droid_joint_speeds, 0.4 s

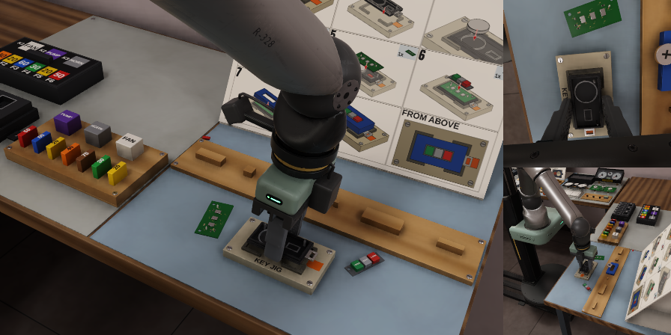R joints 49 35 22 101 -11 49 -113, 482 -262 35, 0 10 -100, 100 -1 0, 38. Torso joints 394. Camera 36 -449 510, 70 37 -61, 49 -87 3

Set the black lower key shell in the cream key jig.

[0.00, 0.01, 0.00, 0.00, 0.00, -0.02, -0.01, 0.70, 0.000]
